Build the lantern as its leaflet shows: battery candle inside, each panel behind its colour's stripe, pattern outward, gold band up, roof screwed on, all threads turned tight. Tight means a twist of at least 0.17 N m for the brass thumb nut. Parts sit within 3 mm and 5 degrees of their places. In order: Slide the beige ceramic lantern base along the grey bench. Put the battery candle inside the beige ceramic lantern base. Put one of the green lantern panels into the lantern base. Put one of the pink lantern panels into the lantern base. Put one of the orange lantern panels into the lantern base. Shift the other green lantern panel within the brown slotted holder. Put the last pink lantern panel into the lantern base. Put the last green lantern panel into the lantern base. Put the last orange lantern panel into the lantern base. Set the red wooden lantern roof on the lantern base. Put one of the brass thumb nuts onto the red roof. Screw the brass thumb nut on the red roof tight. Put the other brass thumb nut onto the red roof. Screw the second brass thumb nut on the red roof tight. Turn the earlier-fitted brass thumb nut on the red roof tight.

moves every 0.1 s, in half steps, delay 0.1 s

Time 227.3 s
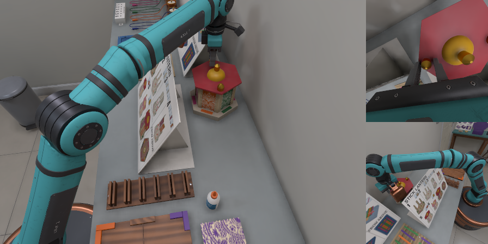C552 R528634430500600500499500400032

hold
hold
R498498498500520500468
R498498498500538500500
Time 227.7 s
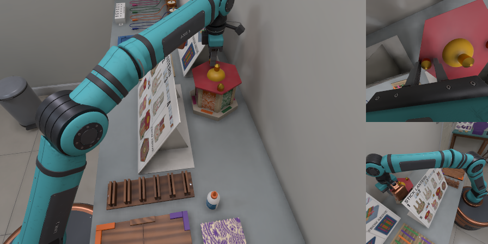C552 R528634430500600500502500400032

R498498498500552500500
R498496496500554500500
R497496496500540500500
hold
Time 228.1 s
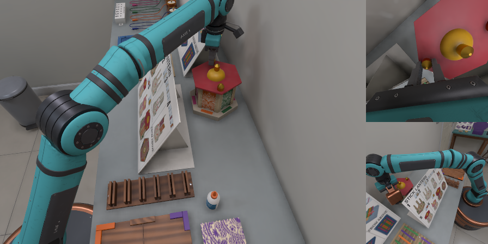C552 R528634431500600500473500404025

hold
hold
R499496496500502500510
R499496496500502500508
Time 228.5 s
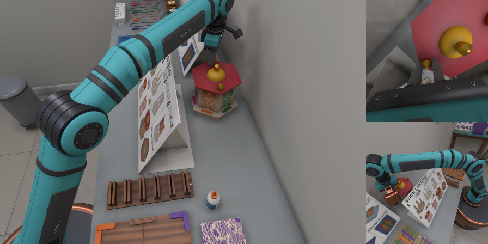C552 R528634431500600500469500405024

hold
hold
hold
hold
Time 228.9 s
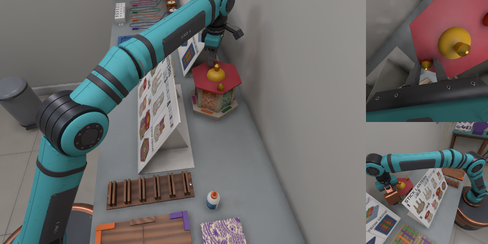C552 R528634430500600500468500405032

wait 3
R497472499500500500513
R496444495
R490416484503500497500
R484408472506500494500
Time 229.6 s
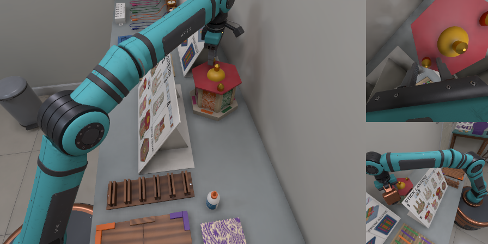C552 R528630430500600500468500405045

R475414462518500485500
R471428459530498475500
R465444459539498466500
R463452459544500462500
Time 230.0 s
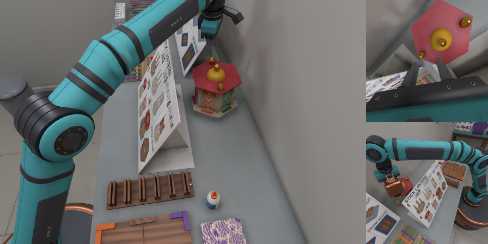C552 R525616425508599509468511406045

R461460464546500460500
R460466466548500458500
R462474470546500459500
R469484477540500464500
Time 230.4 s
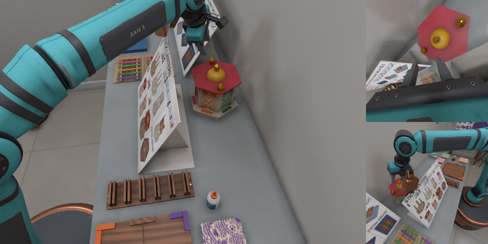C552 R519609418530588535475543413045

R480494486529500474500
R489500494517500486500
R493500497507500495500
hold
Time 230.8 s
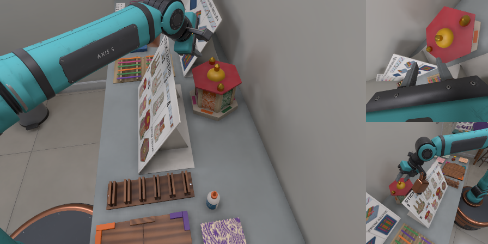C552 R515607415545573551484563424045

R498498498
hold
R499494496498502502491
R503482491493504509500
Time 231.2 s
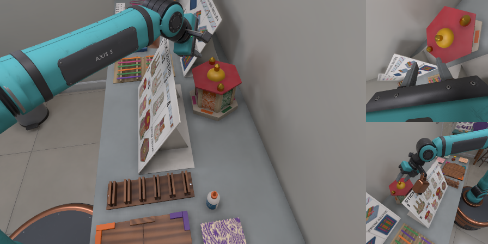C552 R515607415545573552485564424045

R511476482485506519500
R526482466477510529500
R540496452469512536500
R550512440466516541500
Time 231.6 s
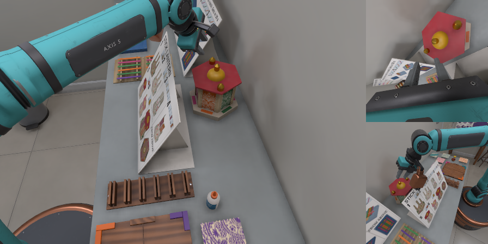C552 R518605411537582543474553420036

R552526436463516542500
R550540435462518541500
R546552440462516537500
R539566447463516534500
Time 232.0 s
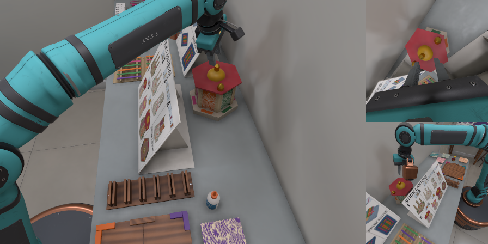C552 R527610400517596520455526414036

R528572460468512529500
R515568473477510520500
R505552485485506514500
R499526494
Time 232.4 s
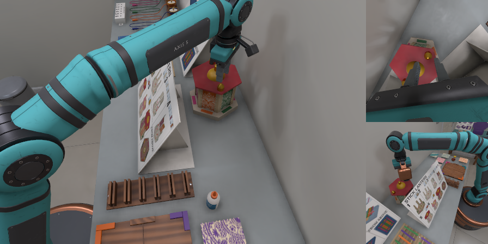C552 R532623394502600502447503415036

R498508497
hold
R497498499
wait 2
R497500499
R497504499
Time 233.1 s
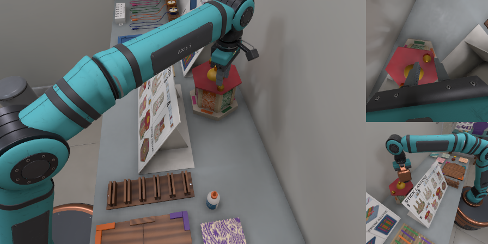C552 R532625393500600500446500416036

R497518499
R497532499
R497542499
R497540499
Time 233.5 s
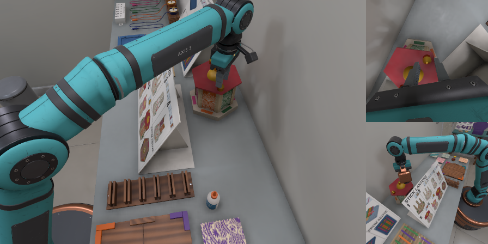C552 R532628394500600500446500416036

R497526499
hold
hold
hold
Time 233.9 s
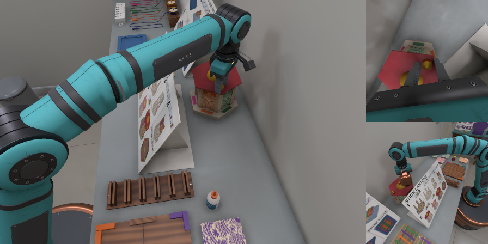C552 R532634394500600500446500416036

R497496499499500498464
hold
hold
hold
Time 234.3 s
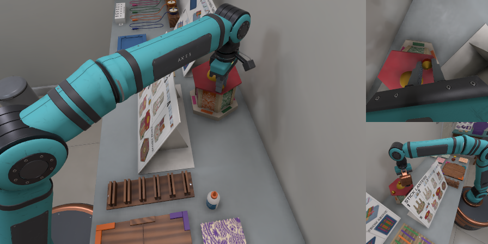C552 R532634394500600500446500416023

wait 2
R497496499500520500500
R497496499502540499500
R497496499502554499500
R499496498502554499500
R499496499500538500500
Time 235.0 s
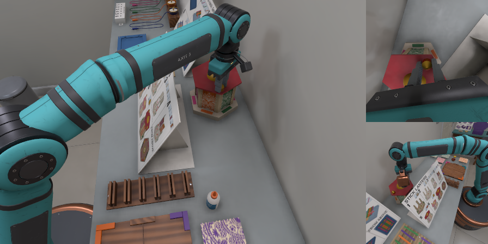C552 R532634394500600500432500427024

hold
hold
hold
R497496500500502500510
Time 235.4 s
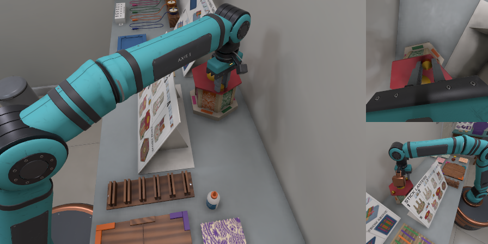C552 R532634393500600499421500439024

R497496500500502500508
hold
hold
hold
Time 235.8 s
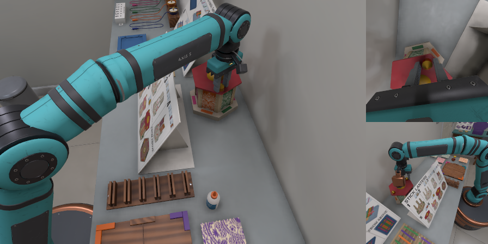C552 R532634394500600499420500440032

hold
R497468498501500498513
R497438498502500497500
R495402496509500492500
R492384494515500484500
R482378487523500473500
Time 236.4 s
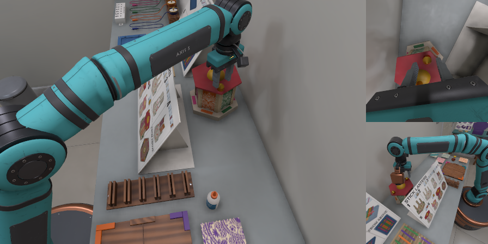C552 R532626394502600501420502440045

R471384478531500466500
R460402467536500459500
R453418459539500455500
R446438452540500453500
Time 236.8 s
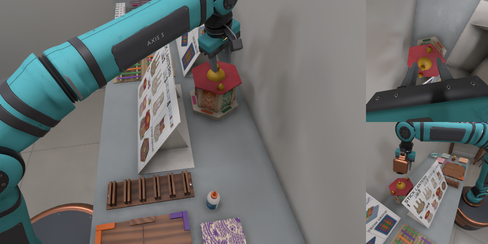C552 R529605390520596518423527442045

R441450451538500456500
R451466459532498464500
R464478471526498472500
R482490484515500483500
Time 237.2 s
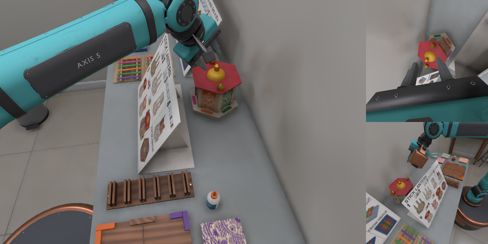C552 R519596382544581539435559452045

hold
hold
R498498499501500498500
hold
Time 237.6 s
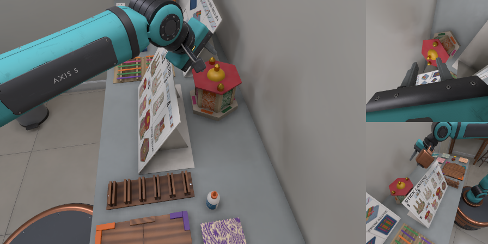C552 R517595380550575544439566456045

hold
hold
R496498499
hold
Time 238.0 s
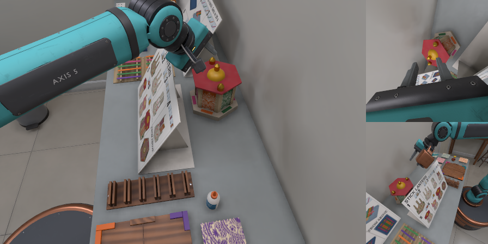C552 R517595380550574544440567456045

hold
hold
hold
hold
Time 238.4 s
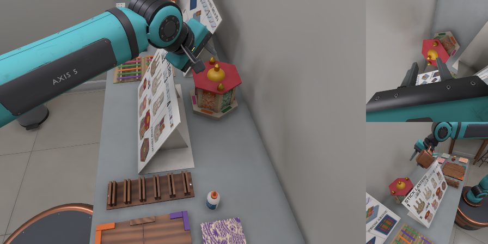C552 R517595380550574544440567456045

hold
hold
hold
hold
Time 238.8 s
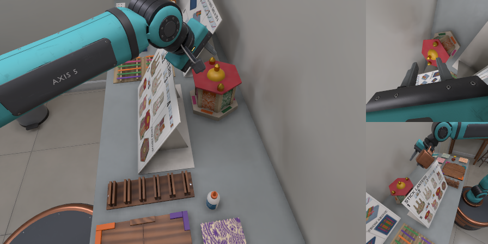C552 R517595380550574544440567456045

done
